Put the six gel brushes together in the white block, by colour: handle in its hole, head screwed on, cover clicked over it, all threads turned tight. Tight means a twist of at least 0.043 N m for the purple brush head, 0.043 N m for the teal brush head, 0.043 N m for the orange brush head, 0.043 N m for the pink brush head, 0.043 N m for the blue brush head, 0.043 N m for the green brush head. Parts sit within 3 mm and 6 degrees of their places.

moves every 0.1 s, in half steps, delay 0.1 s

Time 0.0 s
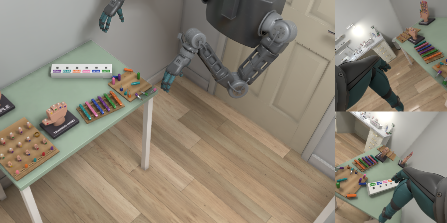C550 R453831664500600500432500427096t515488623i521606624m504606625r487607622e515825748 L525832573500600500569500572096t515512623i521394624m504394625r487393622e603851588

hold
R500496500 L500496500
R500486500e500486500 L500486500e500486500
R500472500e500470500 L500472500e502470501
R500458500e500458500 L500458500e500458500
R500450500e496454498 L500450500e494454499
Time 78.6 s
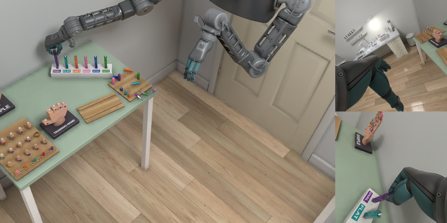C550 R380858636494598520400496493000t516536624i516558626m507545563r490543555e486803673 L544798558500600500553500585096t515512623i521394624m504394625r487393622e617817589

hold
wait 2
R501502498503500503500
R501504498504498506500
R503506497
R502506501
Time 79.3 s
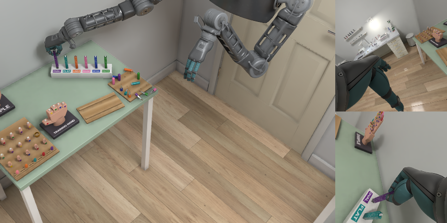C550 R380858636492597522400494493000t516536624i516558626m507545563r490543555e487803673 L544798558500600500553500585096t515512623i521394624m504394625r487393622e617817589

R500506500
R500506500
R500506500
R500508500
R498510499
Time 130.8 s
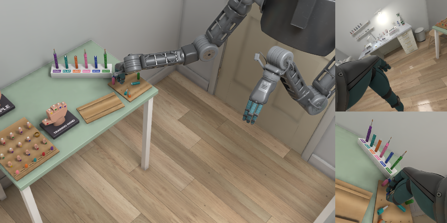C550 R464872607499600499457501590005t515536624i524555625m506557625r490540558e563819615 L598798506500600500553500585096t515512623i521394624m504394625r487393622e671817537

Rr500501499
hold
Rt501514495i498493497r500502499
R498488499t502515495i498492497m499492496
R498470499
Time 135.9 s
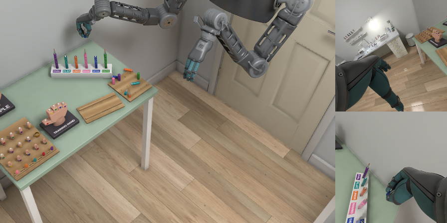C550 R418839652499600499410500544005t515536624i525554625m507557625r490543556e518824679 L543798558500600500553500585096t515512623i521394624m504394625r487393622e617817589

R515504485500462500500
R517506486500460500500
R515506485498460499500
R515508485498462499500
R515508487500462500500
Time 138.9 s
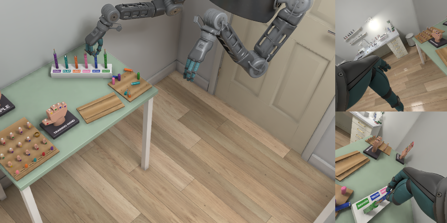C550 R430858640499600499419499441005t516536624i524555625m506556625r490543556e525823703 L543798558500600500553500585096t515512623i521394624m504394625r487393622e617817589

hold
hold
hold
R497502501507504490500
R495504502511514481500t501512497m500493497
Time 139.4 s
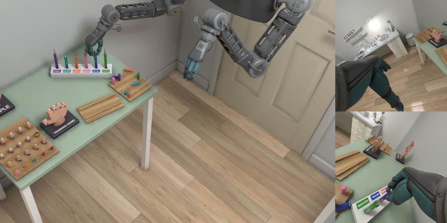C550 R430859640500600499419499441004t516536624i524555625m506556625r490543556e525823703 L543798558500600500553500585096t515512623i521394624m504394625r487393622e617817589

R495502502507546484500
R499502502503582493500m500494497
R504504500501600498500t500512496
R503502499501606498500e513514431
R500502500501606498500i498495498m500494498e489502449
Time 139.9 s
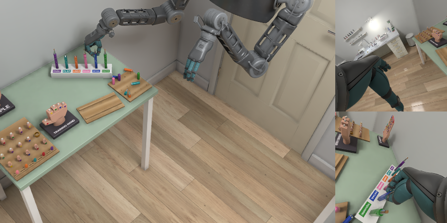C550 R430859640510599498401510495005t516535625i524554625m506556625r490543556e526826690 L544798558500600500553500585096t515512623i521394624m504394625r487393622e617817589

R500502504502606501500e479498449
R502502501502604501500e469494445
R503502499500604500500e466490433
R500502500501604498500
R502502501501606498500
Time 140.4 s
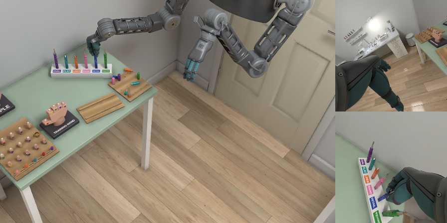C550 R429859641505599490438511577005t515535625i524554625m506556625r490543556e521825676 L543798558500600500553500585096t515512623i521394624m504394625r487393622e617817589

R503502499500606500500
R503502499500604500500
R500502500498604499500
R500502500498598499500e464446412
R501502498501564498500
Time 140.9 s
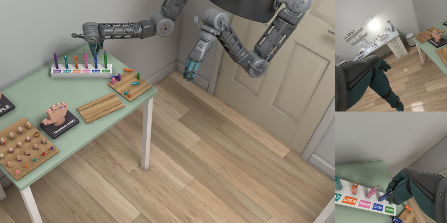C550 R429859641496599488526512596005t515535625i524554625m506556625r490543556e512818653 L543798558500600500553500585096t515512623i521394624m504394625r487393622e617817589

hold
R501502503
hold
Rt501512496i499496499m500495498
R498502499499498502500t500505498i500498499m500498499
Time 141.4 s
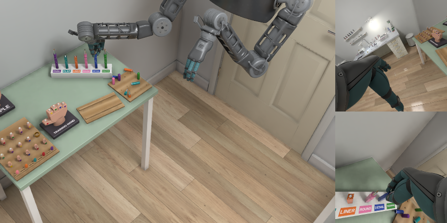C550 R430860641495599490544511589005t515535625i524554625m506556625r490543556e509812645 L543798558500600500553500585096t515512623i521394624m504394625r487393622e617817589

R500500500499494502500t500499500i500501500m500501500
R500500500500464500500t500497500i500502500m500503500
R498500499500424500500t500496500i500505500m500505500
R500502500500400500500t500496500
R503502499500394500500t500498500i500505500r500500501
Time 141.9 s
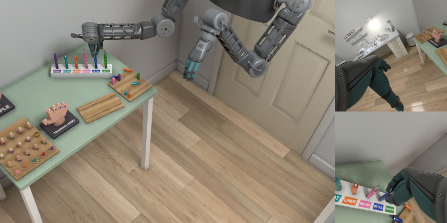C550 R429859641498599489509511599012t515532625i524558625m506560625r490543556e513816649 L543798558500600500553500585096t515512623i521394624m504394625r487393622e617817589

R501500498500392500500r500498505
R498498499499392502500t500501500r500497506e539536589
R497500501499394502500r500497507e517524625
R499500502500394500500r500499505e504512635
R499500502500392500500r500500504
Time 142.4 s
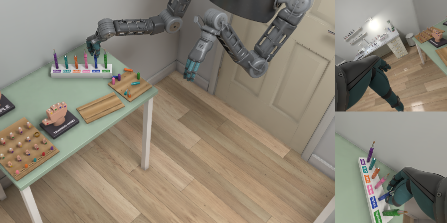C550 R430860640507599492424510565016t515531625i524562625m506562625r490540563e523826671 L544798558500600501553500585096t515512623i521394624m504394625r487393622e617817589

R501500498498392499500
R501500498498394499500e490480603
R497498501498394499500
R497498503499394502500
R497498501497394501500
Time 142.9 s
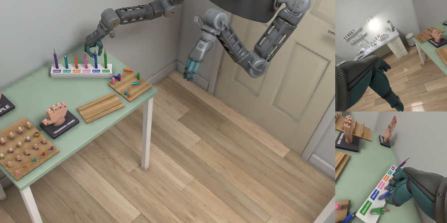C550 R430859640510599502404510475016t515531625i524562625m506562625r490540566e521823699 L543798558500600501553500585096t515512623i521394624m504394625r487393622e617817589

R497500501498394499500m500501500
R495498502498394499500
R497498503498394499500e435450524
R497498501498394499500
R497498501498424499500
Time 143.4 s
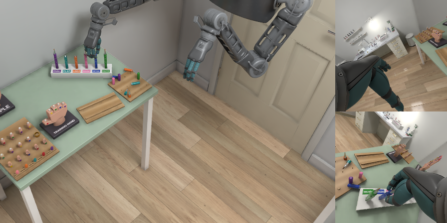C550 R430860640503600509465510407016t515531625i524562625m506562625r490540566e507810714 L543798558500600500553500585096t515512623i521394624m504394625r487393622e617817589

R495496502500466500500
R499500502500492500500
hold
hold
hold
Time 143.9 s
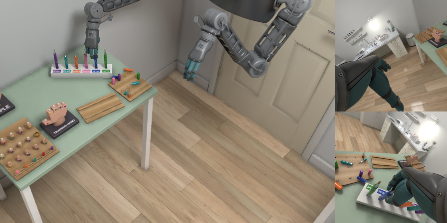C550 R430859640501600509490509401016t515531625i524562625m506562625r490540566e501806714 L544798558500600500553500585096t515512623i521394624m504394625r487393622e617817589

hold
R500500500500502500500t500505500i500496500m500497500
R499500497500504500500t500506500i500495500m500495500
R499500497500506500500
R500500500500516500500t500503499i500498500m500499500
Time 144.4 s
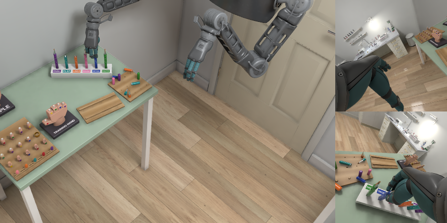C550 R430859640501600509488509401009t515535625i524558626m506559625r490540566e501806713 L543798558500600500553500585096t515512623i521394624m504394625r487393622e617817589

R499500502501548498500t500507498i499497499m500498499r500500499
R500502500501584498500t501511496i499495498m500496498r500500497e549534502
R501502498500602500500t501512496m499495497
R500500500499606502500t502512496i499494498m499494497r500500497
R497500501500608500500r500500497
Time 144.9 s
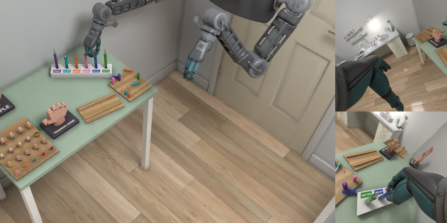C550 R430860640507600507434510425006t515537624i524557625m506559625r490540563e509812714 L544798558500600500553500585096t515512623i521394624m504394625r487393622e617817589

R497500501500608500500m500495498
R499500497500608500500r500500497
R500500500500606500500
R498500504502608501500r500501497
R498498504503608499500
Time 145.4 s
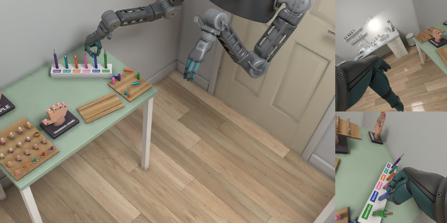C550 R430860640510599497401510511005t515537624i524557625m506558625r490540559e521823697 L544798558500600500553500585096t515512623i521394624m504394625r487393622e617817589

R500498500501608498500
R500500500500606500500t502510497i498494498r500501499
R499500502502606501500
R500500500503606499500
R500500500501608498500r500501499
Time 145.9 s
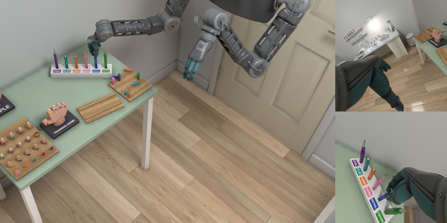C550 R430860641505599489444511582006t515537624i524557625m506558625r490542557e520825670 L544798558500600500553500585096t515512623i521394624m504394625r487393622e617817589

R500500500501608498500e455460419
R501500503500606500500
R499498502500600500500e463446416
R501500498500564500500
R501500498501524498500
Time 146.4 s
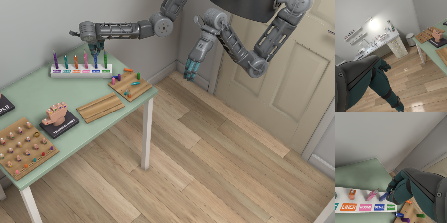C550 R429860641495599489540513591006t515537624i524557625m506558625r490543556e510815648 L543798558500600500553500585096t515512623i521394624m504394625r487393622e617817589

hold
hold
R499498497500496500500i499495498m500496499
R499498497500488500500t501505498i500498499m500498499
R500500500499454502500t500499500i500501500m500501500
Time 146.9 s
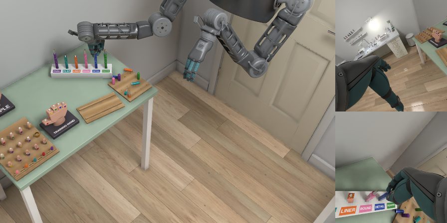C550 R430860640495599489542512590006t515537624i524557625m506558625r490543556e509812645 L543798558500600500553500585096t515512623i521394624m504394625r487393622e617817589

R500502500499416502500t500497500i500502500m500503500
R502502501502396501500t500496500i499503500m500504500
R500502500502392501500
R498500499500392500500i500503500m500501500r500500501
R498498499500394500500t500499500r500498505e532532601
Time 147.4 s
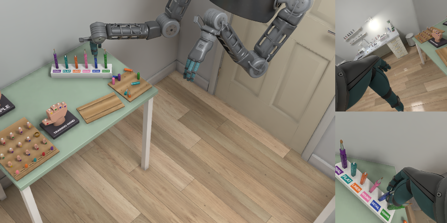C550 R429860640502599489467511594014t515533624i523560625m506562625r490543556e519822656 L543798558500600500553500585096t515512623i521394624m504394625r487393622e617817589

R500500500500394500500r500497506e511520629
R500500500500392500500r500498507
R500500500498392499500r500500505e503498617
R501500498498394499500r500500504
R499500502498394499500
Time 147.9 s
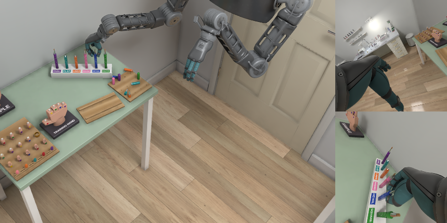C550 R430860640510599496404510526015t515532624i524562625m506562625r490540564e523826685 L544798558500600501553500585096t515512623i521394624m504394625r487393622e617817589

R497498503497394501500
R497498501497394501500
R497498501500394500500
R498498499500392500500m501501501
R497498501498392499500
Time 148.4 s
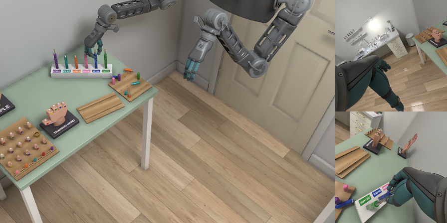C550 R430860640508599507423510437015t515532624i524562625m506561625r490540566e516818708 L544798558500600500553500585096t515512623i521394624m504394625r487393622e617817589

R498500504498394499500
R497500503498402499500e439458499
R496498500498436499500
R498498499498474499500
hold
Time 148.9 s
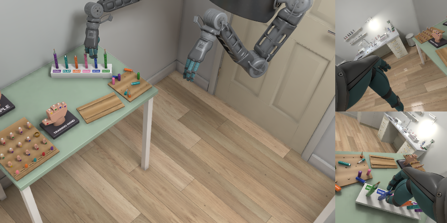C550 R430859640501600509488509401015t515532624i524562625m507562626r490540566e501806713 L543798558500600500553500585096t515512623i521394624m504394625r487393622e617817589

hold
R498500499500502500500t500502500i500498500m500497500
R498500499500504500500t500505500i500495500m500494500
R500500500500508500500
R500500500500516500500t500502500i500499500m499498500
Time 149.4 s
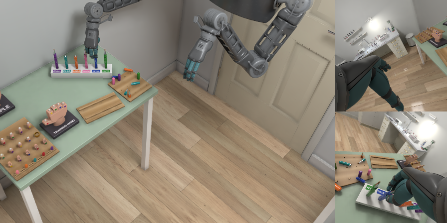C550 R430859640501600509487509401010t515534624i524559625m507559626r490540566e501806713 L543798558500600500553500585096t515512623i521394624m504394625r487393622e617817589

R500502500500548500500t500506498i499499499m499497498r500500499
R500502500501584498500t501510496i499497498m499496497r500500497
R500502500501602498500i499496498e559542491
R498500499500606500500i499495498m500495498r500500497
R498498499500608500500r500500497
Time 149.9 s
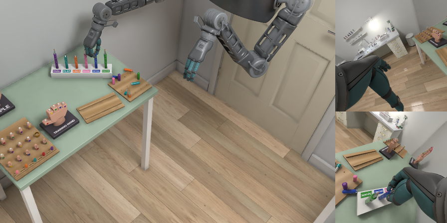C550 R430860640507600507434510426006t515537623i523559625m506557625r490540563e510812713 L544798558500600500553500585096t515512623i521394624m504394625r487393622e617817589

R498498499500608500500t501508498i499495499
R498498499500608500500m500496498r500500497
R500500500502606501500
R500500500502606501500r500501497
R500500500503608499500
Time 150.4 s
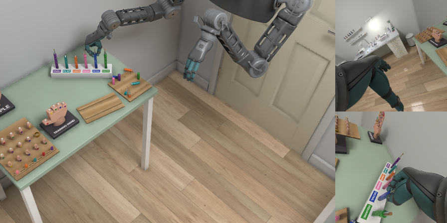C550 R430860641510599498401510502006t515536624i523558625m506557625r490540559e521823697 L544798558500600500553500585096t515512623i521394624m504394625r487393622e617817589

R500500500501608498500
R500500500501606498500r500501498
R500500500501606498500
R500500500501608498500e466476404
R501500498501608498500t502509497r499502499
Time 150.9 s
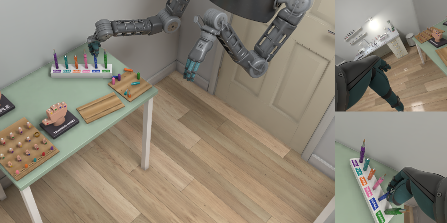C550 R429860641504599489453512587006t514536624i523558625m506557625r490542556e520825670 L544798558500600500553500585096t515512623i521394624m504394625r487393622e617817589

R502500501501608498500
R503498499501606498500
R500498500501600498500e461446415
R501500498503564499500
R501500498
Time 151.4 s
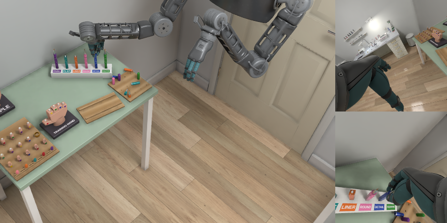C550 R429860641495599488535512593006t514536624i523558625m506557625r489544555e510814648 L544798558500600500553500585096t515512623i521394624m504394625r487393622e617817589

Rt501507498i499497499m500497499
R499500502499500502500t501505499m500498500
hold
Rt501506498i500497499m500498499r500499501
hold
